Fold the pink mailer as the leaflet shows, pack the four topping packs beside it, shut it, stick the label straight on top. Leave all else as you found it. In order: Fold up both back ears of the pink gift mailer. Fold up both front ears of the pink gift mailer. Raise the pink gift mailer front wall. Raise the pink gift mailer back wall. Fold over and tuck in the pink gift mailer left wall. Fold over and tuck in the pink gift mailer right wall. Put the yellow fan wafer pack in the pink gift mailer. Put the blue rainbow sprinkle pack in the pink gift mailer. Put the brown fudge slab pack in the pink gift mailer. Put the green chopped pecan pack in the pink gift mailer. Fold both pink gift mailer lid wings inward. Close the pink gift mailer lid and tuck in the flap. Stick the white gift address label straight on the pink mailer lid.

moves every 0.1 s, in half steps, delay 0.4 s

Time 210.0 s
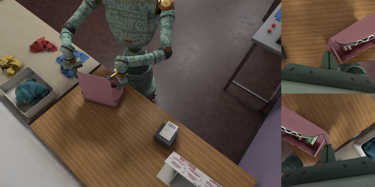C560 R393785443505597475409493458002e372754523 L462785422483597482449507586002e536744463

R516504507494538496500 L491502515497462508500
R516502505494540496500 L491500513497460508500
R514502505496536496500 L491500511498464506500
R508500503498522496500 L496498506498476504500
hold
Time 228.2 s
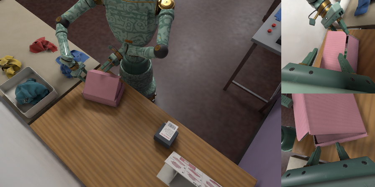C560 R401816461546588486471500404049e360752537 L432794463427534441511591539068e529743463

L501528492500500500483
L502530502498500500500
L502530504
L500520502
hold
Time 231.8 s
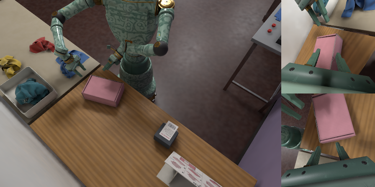C560 R397799462545588487472500404049e356743540 L434799470432559456519572567051e528734462

R502500500
L502500502
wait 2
B500504495
B502514481
B504526464
B506534453
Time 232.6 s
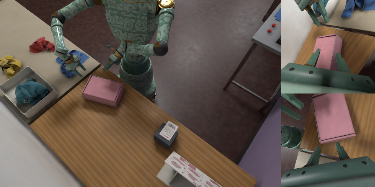C560 R397800462545588487472500404049e356743540 L434799470432559456519572567051e528735462

B506533454
B504525465
hold
hold
hold
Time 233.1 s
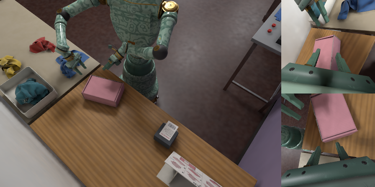C560 R396799467543588482462500408049e362743547 L435799471428559463526572564051e527735454

hold
hold
hold
hold
hold
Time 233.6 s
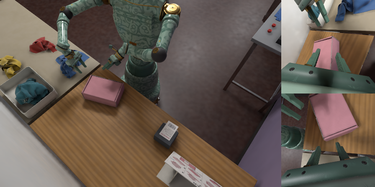C560 R396800470543588480458500409049e367743552 L434799472427559467529572563051e526735449

hold
L506498496500500500495
L538492474494498502500
L573484449488494501492e573486481
L592484434486492503500e593482480
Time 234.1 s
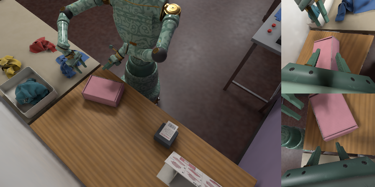C560 R396800469543588480458500409049e367743552 L434799471427559467529572563051e526735449

L595486432486492503497e597484486
L592492434486492503500e601488492
L592496434486492503500e604494501
L595502432486492503500e615510513
L595508432486492501500e623522524
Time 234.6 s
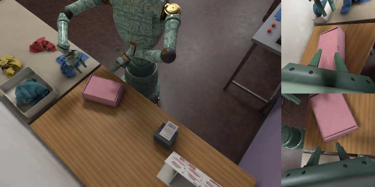C560 R396800469543588480458500409049e367743552 L449796461427555459526577558039e539732446

L594510434484492501500e618524534
L594514436484494503497e610522541
L592516434486494503500e599516546
L592518434486492503500e585510546
L594518436486492503500e569502543
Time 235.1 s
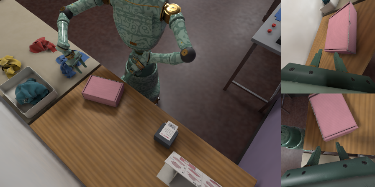C560 R396800469543588480458500409049e367743552 L473797444429548448521584550039e567733448

L594518436486492501500e562498540
L592518436486494501500e552498537
L592518436486494503500e542498533
L592518436486492503500
L592518436486492503500
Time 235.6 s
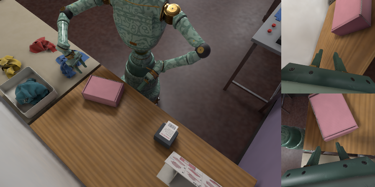C560 R396800469543588480458500409049e367743552 L497801427432539438516590540036e591736459

L592518436486492503500
L592516436486494501500
L592516436486494501500e502508504
L592516438486492503500e494510498
L592518438486492503500e488518493
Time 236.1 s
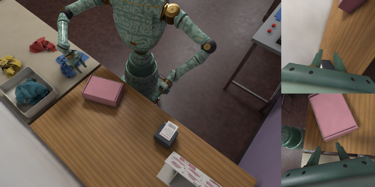C560 R396800469543588480458500409049e367743552 L521806410435529430512595529036e602736468

L592518438486492501500e483524489
L592518436486492501500
L586516439486492503500
L554510463
L521502487
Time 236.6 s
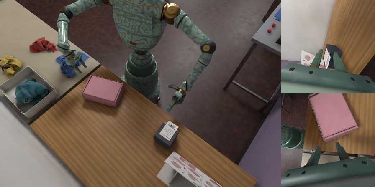C560 R396800469543588480458500409049e367743552 L546811393439519423509598517036e602739469

L502498498
hold
L496500498
L487506483
L478510469
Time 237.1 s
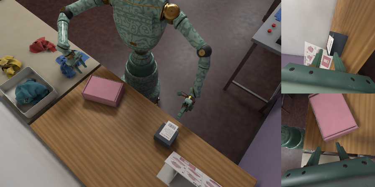C560 R396800469543588480458500409049e367743552 L560813383442512420507599510036e597746467

L472512464
L474510464
L476506466
L480504471
L487502483
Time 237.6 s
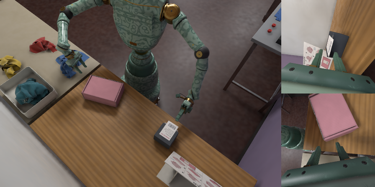C560 R396800469543588480458500409049e367743552 L557815379442512420507599510036e594748465

hold
hold
L502498502500500500465
L500500500
L500500500
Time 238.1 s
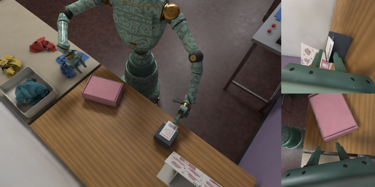C560 R396800469543588480458500409049e367743552 L552817372442512419507599510036e586753462

hold
L500494502
L505482508
L511464517500500498500
L519440523502500498500
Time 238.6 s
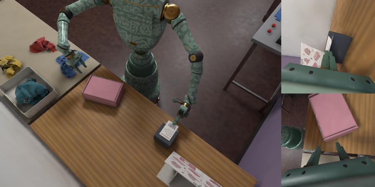C560 R396800469543588480458500409049e367743552 L552817372442512419507599510000e586753462

L520426529504500496500
L522418531504500496500
L520422531504502496500
L513450519
L505480508
